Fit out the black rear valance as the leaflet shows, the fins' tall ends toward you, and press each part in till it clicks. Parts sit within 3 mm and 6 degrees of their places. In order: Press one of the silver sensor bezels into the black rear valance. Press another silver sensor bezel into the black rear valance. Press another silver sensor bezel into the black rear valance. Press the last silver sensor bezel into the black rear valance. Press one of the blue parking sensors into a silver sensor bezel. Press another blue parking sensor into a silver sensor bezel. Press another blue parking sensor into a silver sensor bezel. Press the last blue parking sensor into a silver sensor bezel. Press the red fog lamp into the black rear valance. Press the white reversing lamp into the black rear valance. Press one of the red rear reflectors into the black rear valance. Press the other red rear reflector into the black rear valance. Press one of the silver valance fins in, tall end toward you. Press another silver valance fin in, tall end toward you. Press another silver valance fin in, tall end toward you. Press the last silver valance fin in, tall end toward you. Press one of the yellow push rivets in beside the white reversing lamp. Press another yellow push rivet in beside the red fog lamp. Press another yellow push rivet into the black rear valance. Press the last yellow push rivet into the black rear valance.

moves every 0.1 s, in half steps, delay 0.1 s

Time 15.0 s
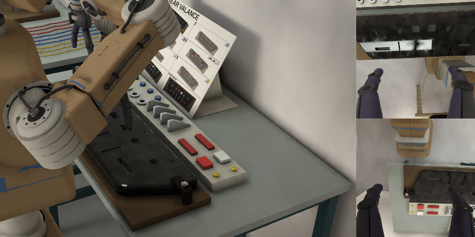C531 R467678550500600500450500586126t500426646i500574647e489599502 L433684645500600500550500413126t500575646i500426647e384588630

R499498496 L499496496
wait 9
B501503500
B503509499
L497498500 B506519498
B509529497
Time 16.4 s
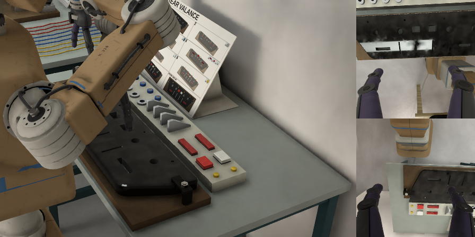C531 R467678551500600500450500586126t500426646i500574647e488599504 L432683646500600500550500413126t500575646i500426647e384588632

B512539496
B514546495
B516553494
B518559494
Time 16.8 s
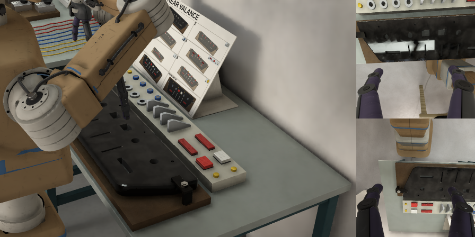C531 R463678569500600500451500587126t500426646i500574647e483599524 L430684664500600500549500413126t500575646i500426647e381589653

L499496496 B520564494
B521566493
B522569492
B521568493
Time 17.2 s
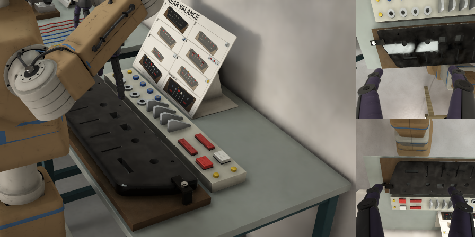C531 R459678591500600500452500588126t500426646i500574647e479599543 L427684688500600500547500412126t500575646i500426647e379589674

B520567493
B520565493
B519560494
B517555495
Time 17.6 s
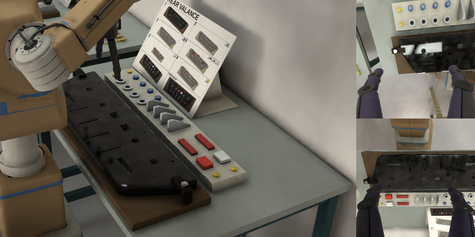C531 R454678619500600500454500589126t500426646i500574647e474599569 L425684715500600500545500411126t500575646i500426647e376588703

B514547495
B512538496
B509528497
B506520498
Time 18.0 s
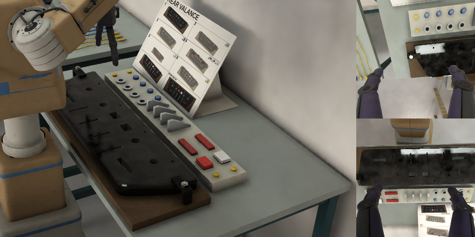C531 R451678639500600499455500590126t500426646i500574647e471599588 L423684736500600499544500410126t500575646i500426647e374588723

B503510499
hold
hold
hold
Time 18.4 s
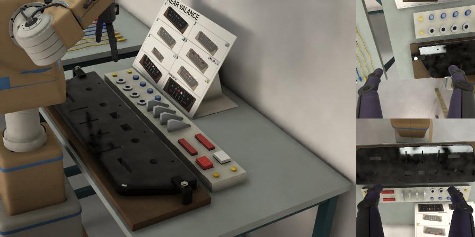C531 R451678644500600500456500590126t500426646i500574647e470599594 L423684741500600500544500410126t500575646i500426647e374588729

hold
hold
hold
hold
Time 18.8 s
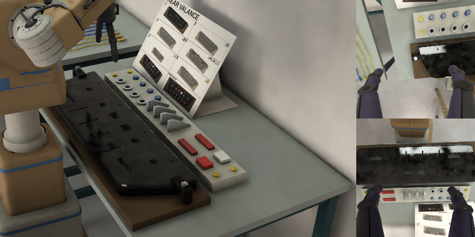C531 R451678643500600500456500590126t500426646i500574647e469599594 L423684741500600500544500410126t500575646i500426647e374588729

hold
hold
L498496497499498498500
L496496495496492498500
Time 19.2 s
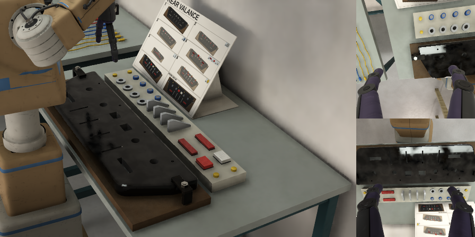C531 R451678643500600500456500590126t500426646i500574647e470599594 L423684740500600500544500410126t500575646i500426647e374588729

L494496492491486494500
L492494486487480492500
L490492483481474491500
L490492480476470491500
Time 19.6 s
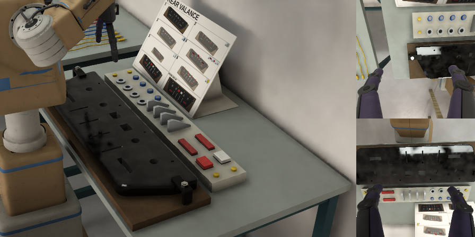C531 R451678643500600500456500590126t500426646i500574647e469599594 L422684739504600494552493415126t500575646i500426647e370590731

L492490476472464489500
L495488469466460488500
L497486462461460487500
L500482456452458486500
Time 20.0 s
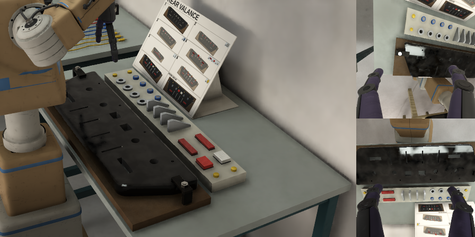C531 R451678643500600500456500590126t500426646i500574647e470599594 L421682735515596477569473433126t500575646i500426647e359597734

L503480453446456488500
L506476451440454490500
L509476451432454493500
L511484454429454498500
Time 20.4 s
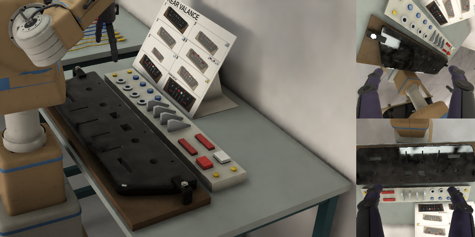C531 R451678643500600500456500590126t500426646i500574647e470599594 L423677724538577449582446479126t500575646i500426647e343618738

L517502463432454508500
Re495498504 L522522469440460520500e496582498
L526540471449466528500
L536552461453470534500e534578502
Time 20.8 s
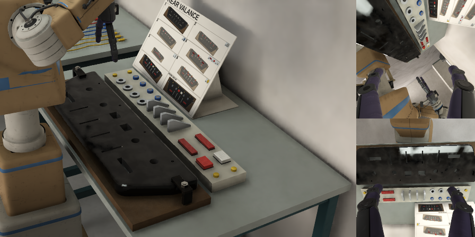C531 R451678643500600500456500590126t500426646i500574647e470599594 L426678718551555434584451524126t500575646i500426647e340633738

L538558454460476540500e544564502
L541556448465480543500e554552505
L544552442470486544500e566542506
L545548437477492547500e578530505
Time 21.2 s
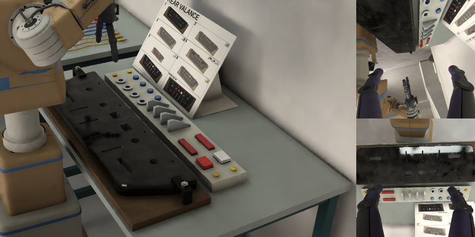C531 R451678643500600500456500590126t500426646i500574647e470599594 L435689710550547427586486550126t500575646i500426647e348646738

L543544436486496548500e585516504
L539540439496496548500e587504503
L534538445504498549500e593490501
L528534457510498547500e592476500
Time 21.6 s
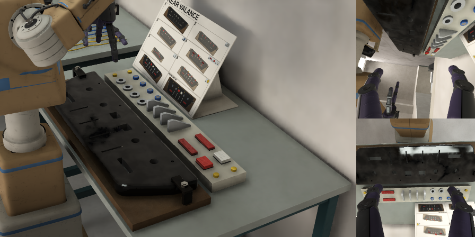C531 R451678643500600500456500590126t500426646i500574647e469598594 L444699697536553423582521553126t500575646i500426647e365651739

L523530473519496546500e586464496
L517526490526492543500e581454495
L514522509534490539500e578442492
L512516526539488536500e572438487
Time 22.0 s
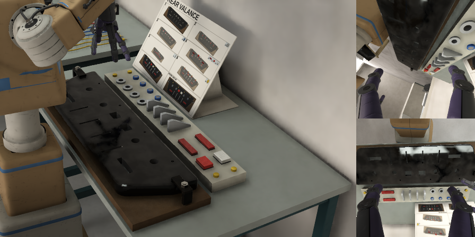C531 R451678643500600500456500590126t500426646i500574647e469598594 L449707692518569430570541559126t500575646i500426647e382644739

L509508543541484532500e563436484
L509500556543482528500e557432480
L509492566543480521500e545436480
L498496497500500500500e503500498
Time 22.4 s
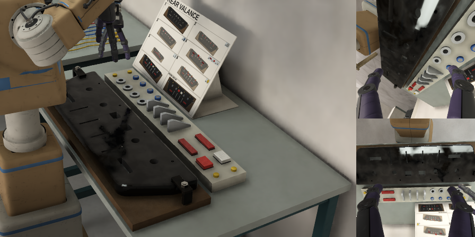C531 R451678643500600500456500590126t500426646i500574647e469598594 L451710701506588453553537576126t500575646i500426647e395631736

hold
hold
hold
hold
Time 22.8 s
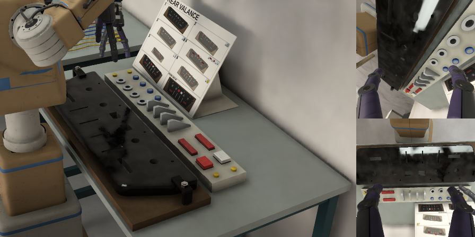C531 R450678643500600500456500590126t500426646i500574647e469598594 L451710701506588453553537577126t500575646i500426647e395631736

hold
R499502496 L499502496e502512496
R498516497e503534508 L498516497e503534498
R498532497e506554508 L498532497e503556498
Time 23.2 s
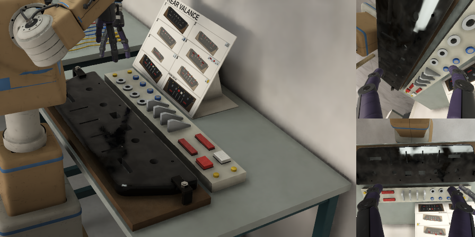C531 R451679643500600500456500590126t500426646i500574647e470601594 L451711701506588453553537576126t500575646i500426647e395634736

R498548497e505558506 L498546497e503570498
R500552497e501552504 L499550496e505568496
R499548496e500548503 L499548496e505564496
R499542496e500546503 L498544497e505562496
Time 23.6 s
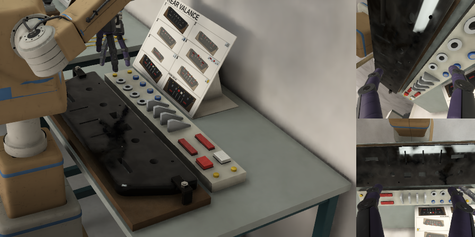C531 R451688643500600500456500590126t500426646i500574647e471610595 L451720701506588453553537576126t500575646i500426647e395645736

R498538497e500542503 L498538497e503556498
R498536497e500540503 L498536497e505552496
R499532496e498536501 L498530497e505552496
R499518496e497526500 L500516497e506542498
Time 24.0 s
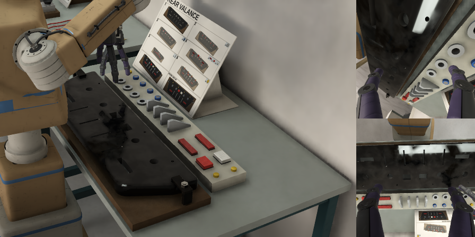C531 R451697643500600500456500590126t500426646i500574647e471618595 L451729701506588453553537576126t500575646i500426647e395656736

L500502497e506520498
Le506504498
hold
hold
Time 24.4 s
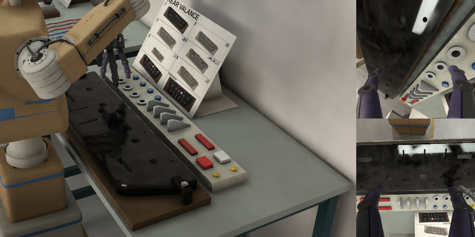C531 R451699643500600500456500590126t500426646i500574647e471621595 L451731701506588453553537576126t500575646i500426647e395662736

R512504479500490500500t500502500i500498500e514494485 L497502502t500498500i500502500
R525508459500480500500t500512500i500488500e528484464 L499506508503498500500t500488500i500512500
R536510444500470500500e535476449 L500510517508496501500t500488500i500512500e504490499
R539510439500464500500t500510499i500490499e531472445 L501514522512494503500t500490500i500511500e507482500
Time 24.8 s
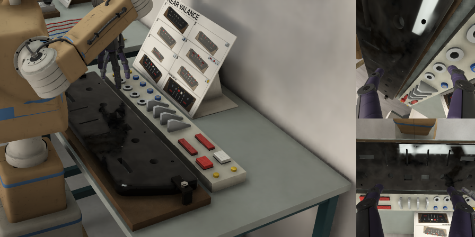C531 R453700640500600500450500586123t500430647i500569647e473620591 L451732702506588454552537577123t500570646i500430647e395662736

R543510436500462500500t500507499i500490499e529472441 L501514524515492504500t500493500i500511500e507480500
R543512436500460500500t500506500i500489500e531484445 L499514526518490504500t500495500i500511500e509482498
R539512439500460500500t500505500i500488500e532496446 L499514526518490504500t500495500i500511500e510484497
R540512436498460501500t500506500i500487500 L502516526515490504500t500494500i500511499e515484497
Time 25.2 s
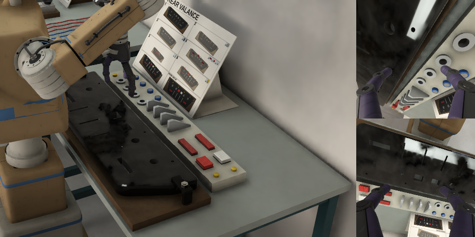C531 R463703626500600500426500567093t500443646i500553647e482615576 L451736709506593464546529584093t500557646i500447647e396657736

R543512436498460501500t500507500i500488500 L502516526515492504500t500493500i500511495e512486493
R541512438500460500500t500508500i500488500 L499514526517492503500t500492500i500512490e515490497
R539512439500460500500t500508500i500488500 L499514526518490504500t500492499i500513485e518490494
R539512439499462498500t500508500i500495500 L498516524516490505500t500492496i500509489e518492491
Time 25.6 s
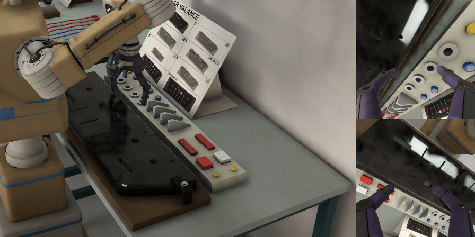C531 R472706614500600500410499543070t500452646i500538647e488615564 L452740715505597475540521589069t500548646i500463640e398655735

R541510438499462498500t500508500i500495500 L502514526517490503500t500492493i500503494e520496493
R541512438500460500500t500509500i500496500 L501514524517492503500t500492490i500501498e516498491
R541512438500460500500t500504500i500499500 L501514524515492504500t500489488i500500499e517506490
R541512438499460498500t500510499i500484497 L501516524515492504500t500488495i500510496e522508489
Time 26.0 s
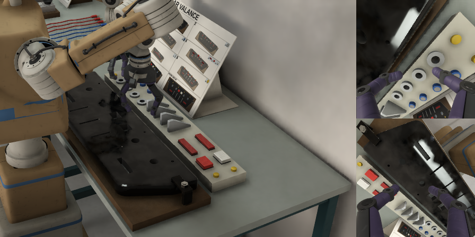C531 R479709603500600500402500520055t500461646i500533647e491616554 L452743720503599485534513593053t500539639i500469631e400654734

R541512438499460498500t500504500i500499500 L499518526516490505500t500503502i500501500
R540512440500460500500t500504500 L501516524517490503500t500503500
R539512439500462500500i500506501 L500514520514494502500t500501495
R541512438499460498500 L499514518510496503500t500495495i500502499
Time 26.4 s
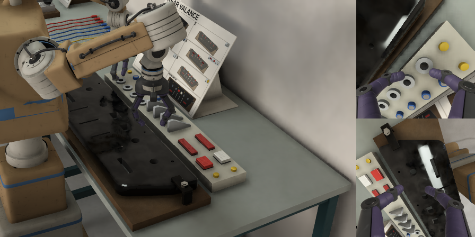C531 R490712589499600501401499488045t500468646i500529646e493619538 L453748727501600497527503596046t500534634i500472630e404656732

R539514439499460498500 L498510514506498501500t500489497i500515493
R539516442499462498500 L499508508t500500501i500498500
R533516451499472498500 Lt500502499i500494502
R524514462500482500500
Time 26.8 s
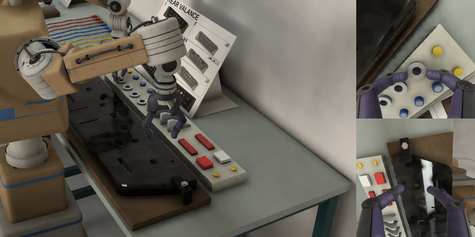C531 R497715578500600500407500464045t500468646i500530646e493622529 L453750730500600500526500597031t500527631i500479627e404657731

R512508479 Lt500501499
L497498500
hold
hold
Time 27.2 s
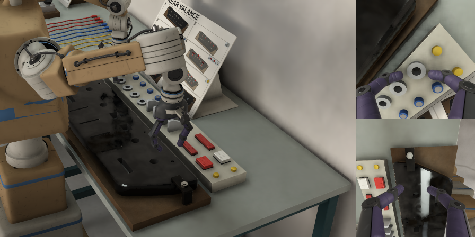C531 R501717573499600500410499457045t500468646i500530646e493624525 L453750730500600500526500597044t500531630i500470630e404657731

hold
hold
R497496500 L498496497
R496494498 L496494495
hold
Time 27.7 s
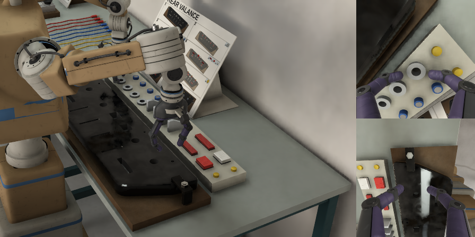C531 R501717573499600500410500457045t500468646i500530646e493624525 L453750729500600500526500597044t500531630i500470630e404657731

hold
hold
L498508501
L500518503
